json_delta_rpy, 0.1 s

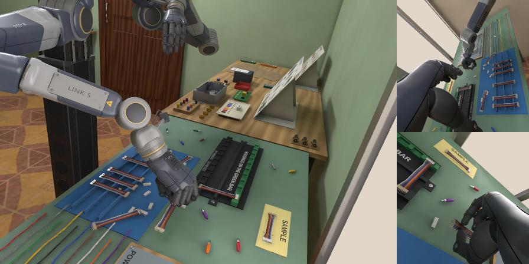R 464 -323 43, 0 1 -100, 100 -1 0, 3, tips 18 33 107, 19 58 108, 6 44 66, -10 42 59, -22 41 54. L 249 39 319, 10 -24 -97, -37 89 -26, 96, tips 15 12 123, 21 -106 124, 4 -106 125, -13 -107 122, -28 -104 102. Base. Camera 633 -815 490, -24 87 -44, 94 33 12

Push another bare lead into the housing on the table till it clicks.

{"right": {"position": {"x": 0.6, "y": -0.7, "z": -7.5}, "grip": 0.00}}
